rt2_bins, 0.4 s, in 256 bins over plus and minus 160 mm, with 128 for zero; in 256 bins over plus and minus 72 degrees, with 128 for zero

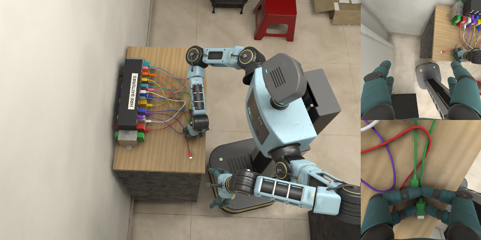R 324 -146 796, 4 -21 -98, -98 -18 0, 0, tips 18 -6 106, 19 6 107, -19 13 107, -19 -14 107. L 345 228 1153, 29 -21 -93, -21 -97 15, 112, tips 19 66 131, 19 -66 131, -19 -66 131, -19 66 131. Base. Camera 522 477 2435, -8 -39 -92, -97 22 -1

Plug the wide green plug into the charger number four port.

0 128 128 133 128 128 128 255 128 126 129 128 130 129 128 129 129 128 126 130 128 128 128 128 128 128 0 128 128 128 128 128 128 128 128 128 128 128 128 128 128 128
